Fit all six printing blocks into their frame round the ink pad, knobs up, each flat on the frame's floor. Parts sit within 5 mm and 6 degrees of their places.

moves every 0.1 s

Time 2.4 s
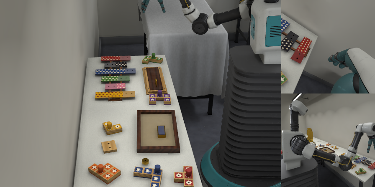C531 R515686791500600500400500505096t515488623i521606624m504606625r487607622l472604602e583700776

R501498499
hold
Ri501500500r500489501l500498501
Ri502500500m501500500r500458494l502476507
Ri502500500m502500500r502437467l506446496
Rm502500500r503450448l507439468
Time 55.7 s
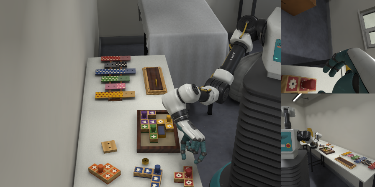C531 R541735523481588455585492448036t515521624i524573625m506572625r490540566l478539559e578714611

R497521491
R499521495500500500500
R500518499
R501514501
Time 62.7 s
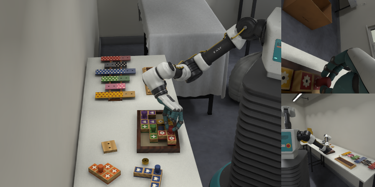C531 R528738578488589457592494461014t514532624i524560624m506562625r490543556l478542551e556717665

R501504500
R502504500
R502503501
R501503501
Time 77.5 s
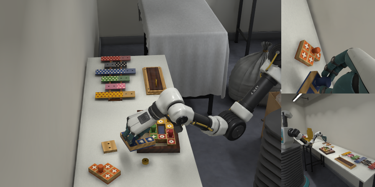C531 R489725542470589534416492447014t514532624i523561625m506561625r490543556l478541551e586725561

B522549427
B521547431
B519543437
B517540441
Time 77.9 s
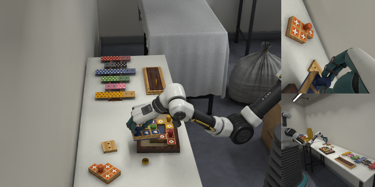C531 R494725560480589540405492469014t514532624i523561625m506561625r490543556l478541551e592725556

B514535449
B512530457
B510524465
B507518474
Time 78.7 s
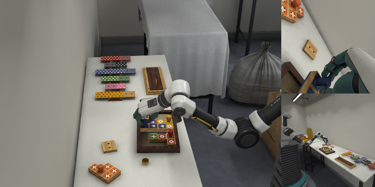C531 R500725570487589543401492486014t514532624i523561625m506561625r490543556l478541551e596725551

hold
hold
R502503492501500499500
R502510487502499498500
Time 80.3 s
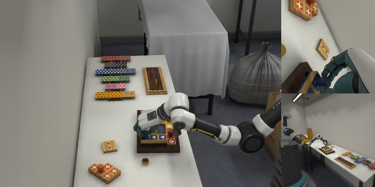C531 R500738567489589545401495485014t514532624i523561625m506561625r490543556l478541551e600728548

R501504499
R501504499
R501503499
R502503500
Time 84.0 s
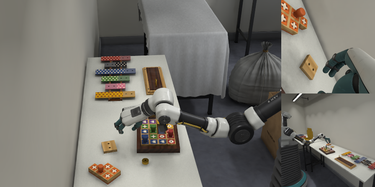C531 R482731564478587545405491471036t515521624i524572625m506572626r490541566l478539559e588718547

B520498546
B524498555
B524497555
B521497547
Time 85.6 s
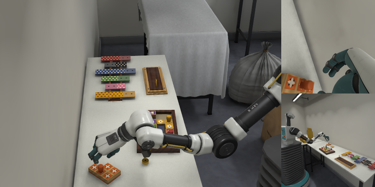C531 R461731522470587540413492452036t515521624i524572625m506572626r490541566l478539559e569718528

R494517511
R495523510
R498523504
R501520501
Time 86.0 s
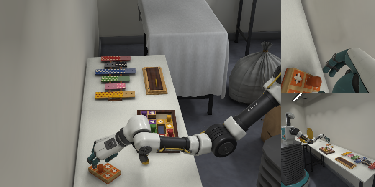C531 R459740526470587540413492452036t515521624i524572625m506572626r490541566l478539559e569719531

R502514499
R502508499
hold
hold
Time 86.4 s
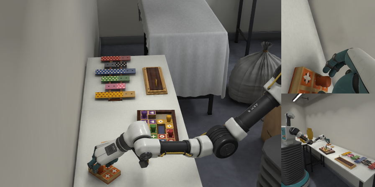C531 R459746526470587540413492452036t515521624i524572625m506572626r490541566l478539559e570720531

hold
Rt500506500i500496500m500495500
hold
Ri500496500m500495500
Rt500505500i500496500m500495500
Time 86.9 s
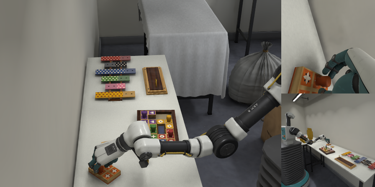C531 R459746526470587540413492452025t515527624i524568625m506567626r490541566l478539559e570720531

Rt500504500i500496500m500495500
Rt500504500i500496500m500494500
Rt500504500i500496501m500499500
Rt500505500i500496500
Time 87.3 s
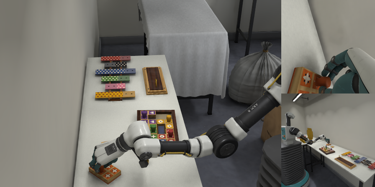C531 R459745526470587540413492452017t515531625i524563626m506563626r490541566l478539559e570720531

R501498500t500500499i500495500
Rt500503499i500497499m500496499
Rt501509497i499495498m500494498r500500498l501500499
Rt501512497m500494498r500500497l501500497
hold
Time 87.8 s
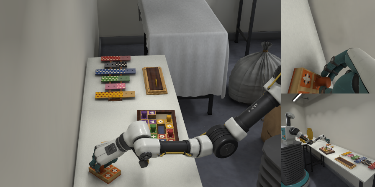C531 R459746526470587540413492452015t515531624i524561625m506562625r490540565l479539558e570720531

Rr500500497l501500497
R501493499t501511497i499495499r500500497
R501485499l500500498
R502473500t501512497m500495498r500500497l500500498
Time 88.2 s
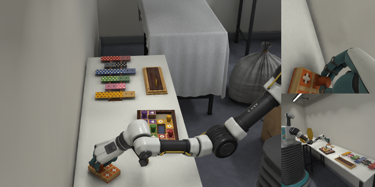C531 R459743526470587540413492452015t515532624i524561626m506562625r490540561l479539555e570720531

R504462501500498501500i499494498l500500498
R507459505500494500500t501513496i499493498m500494497r500501497l500501498
R512465509500488500500t501514495m500493497r500501497l500501498
R516477512500484500500
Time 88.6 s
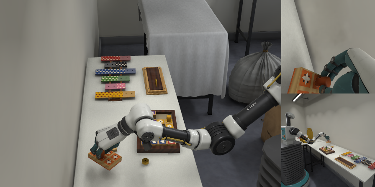C531 R461728528466587536418491444014t515532624i524561626m506561625r490541558l479540552e568719535

R518489513500482500500r500501498l500501499
R518496513500482500500l500501499
R518498512500482499500
R517498512500482499500r499501499
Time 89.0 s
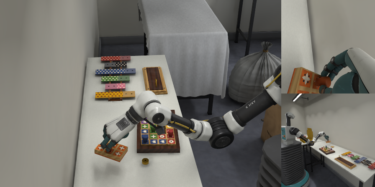C531 R468726533457586526436491424014t515532624i524561626m506561625r490542556l478541551e571723550

R517498513500482500500
R517498513499482500500
R517498513499482499500
R517498513500482499500
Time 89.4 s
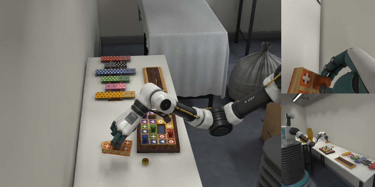C531 R474725538452586515456491411014t515532624i524561626m506561625r490542556l478541551e574722568

R517499513500482500500
R517499514500482500500
R517498514500482500500
R516497513499483499500
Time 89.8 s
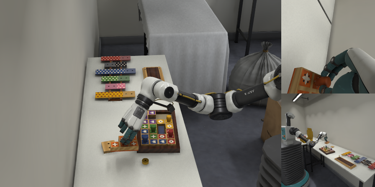C531 R482725543449586501485492401014t515532624i524561626m506561625r490542556l478541551e578716586

R515498512499484499500
R512498510500486500500
R510498507500489500500
R507498504500493500500
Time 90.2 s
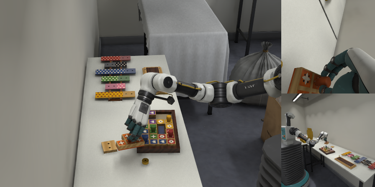C531 R487725547451586490506492401014t515532624i524561626m506561625r490542556l478541551e580709595

R504498502
hold
hold
B500500499
B500500492
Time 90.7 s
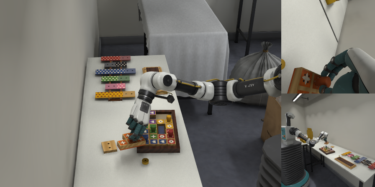C531 R488725548451586489508492401014t515532624i524561626m506561625r490542556l478541551e580708596

B500500478
B500500461
B500500448
B500500440
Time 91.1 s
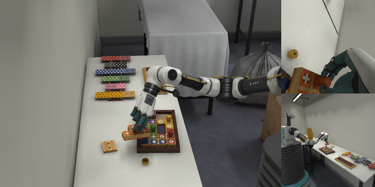C531 R493725566450586494497492400014t515532624i524561626m506561625r490542556l478541551e590708603

B500500434
B500500432
B500500434
B500500441
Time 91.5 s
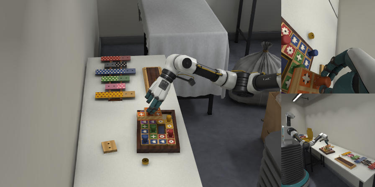C531 R509725597450586504477491403014t515532624i524561626m506561625r490542556l478541551e611708614

B500500451
B500500464
B500500480
hold
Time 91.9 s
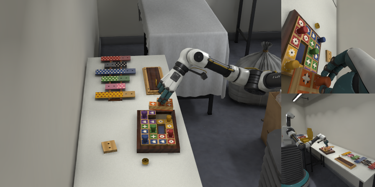C531 R520725613451586510466491406014t515532624i524561626m506561625r490542556l478541551e624708618

hold
hold
hold
hold
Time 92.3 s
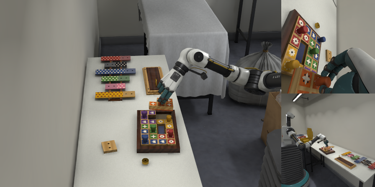C531 R520725613451586510466491406014t515532624i524561626m506561625r490542556l478541551e624708618

R499501500500500497500
R497505500500499494500
R497514499500498494500
R498521499500499496500
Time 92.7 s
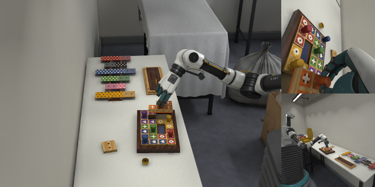C531 R519731613457590509468493406014t515532624i524561626m506561625r490542556l478541551e618710614

R500520499
R502515499
R502507499501500500500
hold
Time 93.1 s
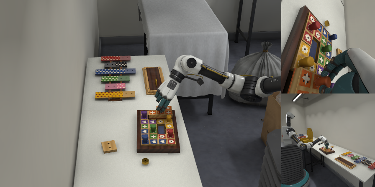C531 R519737613458590509467494406014t515532624i524561626m506561625r490542556l478541551e618713612

hold
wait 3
R501499499
R501501499
R501503499
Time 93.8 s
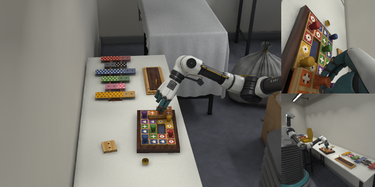C531 R519737613458590509467494406014t515532624i524561626m506561625r490542556l478541551e618713612

R501504499
R501504499
R501503499
R501503499
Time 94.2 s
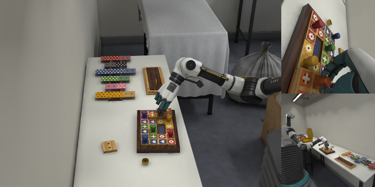C531 R519740613458590509467494406014t515532624i524561626m506561625r490542556l478541551e618714611

R501503499
R501503499t501514496i499492497m500494498r500501500
R501503499
R501503498
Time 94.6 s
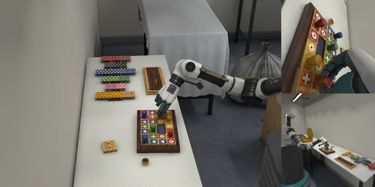C531 R519742613458590509467494406014t515532624i524561625m507561625r490543556l478541551e619715611

hold
R501499499
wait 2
Rt501510497i499495498m499496498
Rt500503500i500499500m500499500
Rt500499500i500501500m500501500
Rt500497500i500503500m501503500
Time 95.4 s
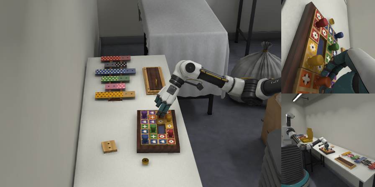C531 R519743613458590509467494406016t515531625i525562625m506562626r490543556l478541551e619715610

Rt500495500i500506500m500506500
Rt500490500i500511500m500511500r500500503l501498503
Rt500492500i499508500m500508500r500498506l501498505
Rt500496500m500504500r500499504l500499504
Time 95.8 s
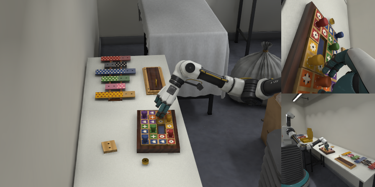C531 R519743613458590509467494406034t515522625i524571625m507572625r490542559l479540554e619715610

Rr500498505l500500502
Rr500499504l500500502
R501496499r500498504
R501486499r500500502
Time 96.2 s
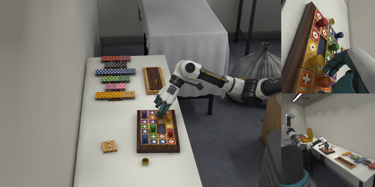C531 R519743613458590509467494406036t515522625i524572625m507573625r490540564l478540556e619715610

R501474499r500500501l501500502
R502462498r500500501
R504455497
R508453493l500500501
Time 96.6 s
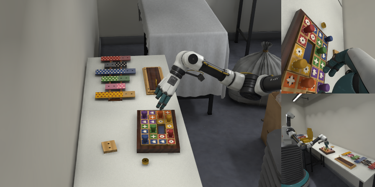C531 R519729613458590509467494406036t515522625i524572625m507573625r490540566l479539559e618710614

R514456489
R523470484
R528484480
R526494480
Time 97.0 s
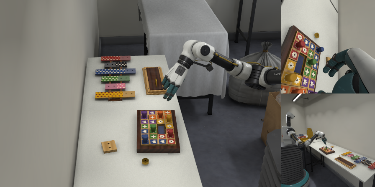C531 R528716606458590510467495406036t515522625i524572625m507573625r490540566l478539559e627702623

R518497485
R509499492
hold
R500499498
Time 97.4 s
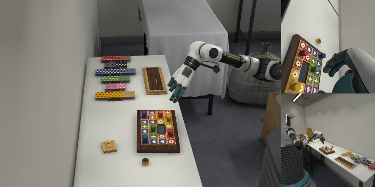C531 R533716602458590509467494406036t515522625i524572625m507573625r490540566l478539559e633697627

hold
hold
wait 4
R501498499
hold
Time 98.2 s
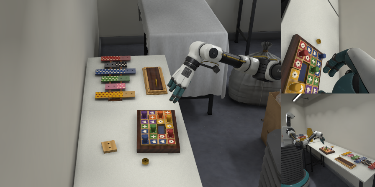C531 R533716602458590509467494406036t515522625i524572625m507573625r490540566l478539559e633697627

hold
hold
hold
hold
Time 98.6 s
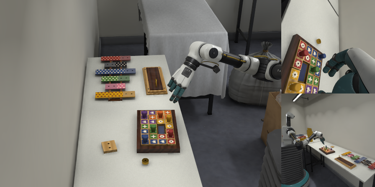C531 R533716602458590509467494406036t515522625i524572625m507573625r490540566l478539559e633697627

hold
hold
hold
hold
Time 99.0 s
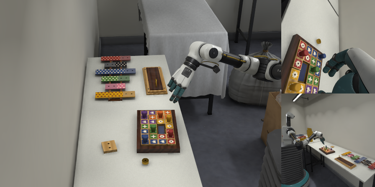C531 R533716602458590509467494406036t515522625i524572625m507573625r490540566l478539559e633697627

done
